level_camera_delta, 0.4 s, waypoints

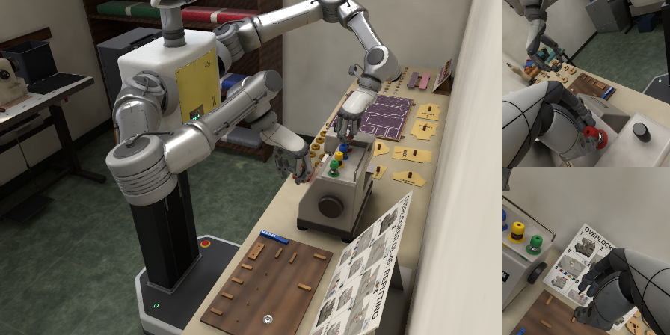R 77 603 867, 0 100 0, 90 0 -43, 24, tips 15 31 134, 26 71 136, 6 71 135, -11 43 71. L 263 625 1089, 0 100 0, 71 0 71, 14, tips 16 -34 134, 26 -64 135, 7 -64 135, -11 -44 64. Base. Camera 894, -2 55 83, 100 4 0

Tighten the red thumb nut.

R499500500500500500499t499500500i500500500m500500500r500500499 L499500499501600500486t502474490i497514494m499513494r500499498 B500500500
